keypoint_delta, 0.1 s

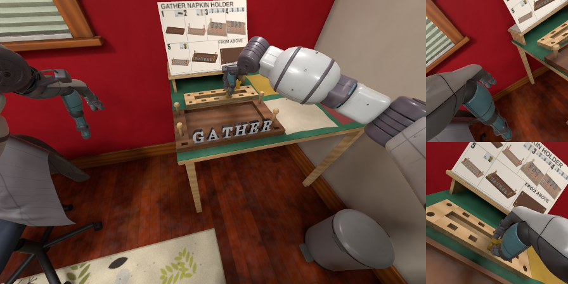R 79 391 697, -4 99 15, -25 -15 96, 12, tips 21 40 154, 30 73 155, 6 73 154. L -397 323 393, 0 100 0, 23 0 -97, 119, tips 22 14 152, 30 -130 154, 6 -130 154. Base. Camera 459, 0 75 67, 100 0 0

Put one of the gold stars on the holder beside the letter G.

R500500500497498512503502488t501510497i500497498m500497499 L500500500 B500500500
